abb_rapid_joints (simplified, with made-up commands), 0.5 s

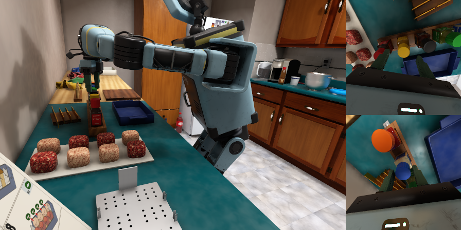R joints 106 27 -75 70 80 -100 133, 607 -198 151, 1 -1 -100, -100 3 -1, 48. L joints 115 10 -84 72 92 -97 -130, 552 28 191, 0 0 -100, -20 -98 1, 72. Torso joints 449. Base. Camera 355 932 378, -18 -93 -32, -98 17 7
T_ROB_R: MoveAbsJ [105.8,26.9,-75.4,70.2,80.1,-99.5,133.4], v10, fine, tool0;
T_ROB_R: g_MoveTo 47.9;
T_ROB_L: MoveAbsJ [115.0,10.4,-84.0,71.7,91.6,-97.3,-130.1], v10, fine, tool0;
T_ROB_L: g_MoveTo 72.1;
Set_torso [449.2];
Set_base [0.0,0.0,0.0];

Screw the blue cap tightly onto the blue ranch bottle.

T_ROB_R: MoveAbsJ [118.7,33.2,-81.0,83.7,93.2,-103.7,145.5], v300, fine, tool0;
T_ROB_R: g_MoveTo 71.9;
T_ROB_L: MoveAbsJ [115.0,10.3,-84.0,71.7,91.6,-97.2,-130.1], v10, fine, tool0;
Set_base [0.0,-0.1,0.0];
